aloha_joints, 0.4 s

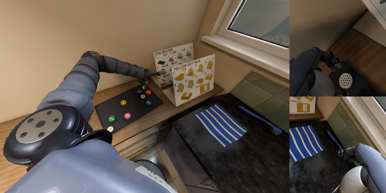R joints 58 105 -32 132 -86 73 -146, 378 -381 369, 0 0 -100, 100 0 0, 96, tips 15 -12 123, 21 106 124, 4 106 125, -13 107 122, -28 104 102. L joints 86 46 -118 79 50 -61 104, 628 386 46, 0 0 -100, -67 -74 0, 46, tips 15 -16 125, 24 -77 125, 6 -78 126, -10 -40 66, -21 -39 59. Torso joints 836. Base. Head 34 50. Camera 114 42 633, 53 35 -77, 55 -83 0
[1.494, 0.796, -2.054, 1.380, 0.867, -1.060, 1.807, 0.48, 0.015, -0.016, 0.125, 0.024, -0.077, 0.125, 0.006, -0.078, 0.126, -0.010, -0.040, 0.066, -0.021, -0.039, 0.059, 1.021, 1.828, -0.563, 2.297, -1.505, 1.282, -2.542, 1.00, 0.015, -0.012, 0.123, 0.021, 0.106, 0.124, 0.004, 0.106, 0.125, -0.013, 0.107, 0.122, -0.028, 0.104, 0.102, 0.836, 0.000, 0.000, 0.000, 0.585, 0.879]

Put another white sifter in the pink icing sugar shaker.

[1.464, 0.786, -2.051, 1.361, 0.848, -1.043, 1.824, 0.48, 0.015, -0.016, 0.125, 0.024, -0.076, 0.125, 0.006, -0.077, 0.126, -0.010, -0.040, 0.066, -0.021, -0.039, 0.060, 1.020, 1.826, -0.563, 2.297, -1.506, 1.283, -2.542, 1.00, 0.015, -0.012, 0.123, 0.021, 0.106, 0.124, 0.004, 0.106, 0.125, -0.013, 0.107, 0.122, -0.028, 0.104, 0.102, 0.836, 0.000, 0.000, 0.000, 0.584, 0.879]
